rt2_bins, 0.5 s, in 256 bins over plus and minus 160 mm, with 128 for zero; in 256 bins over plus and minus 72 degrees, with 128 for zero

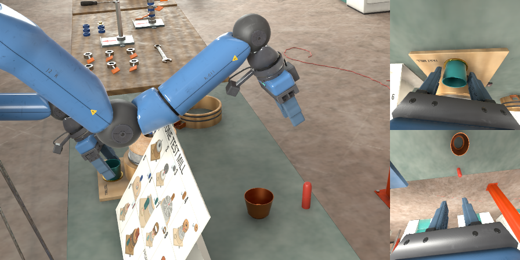R 678 -321 296, 44 -8 -89, 17 99 0, 35. L 361 74 41, 43 -24 -87, 51 86 1, 63. Base. Camera 48 -1128 805, 38 79 -47, 89 -45 -4

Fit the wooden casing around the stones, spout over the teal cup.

0 128 128 128 128 128 128 161 116 139 159 128 129 130 83 128 128 128
